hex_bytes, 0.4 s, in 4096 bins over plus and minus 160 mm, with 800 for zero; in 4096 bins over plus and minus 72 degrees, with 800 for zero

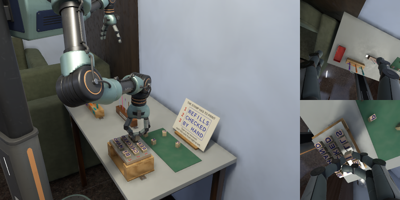R -55 600 886, -6 100 -2, 99 6 11, 2, tips 0 -18 145, 12 12 145, -12 -12 128. L -243 358 1581, 0 100 0, 78 0 -62, 126, tips 0 75 145, 12 -74 147, -12 -74 147. Base. Camera 733, 0 44 90, 100 1 0

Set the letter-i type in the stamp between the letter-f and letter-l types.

800806808800800800FF0800800800800800800800800800804800803800800800000800800800800800800800800800800800800
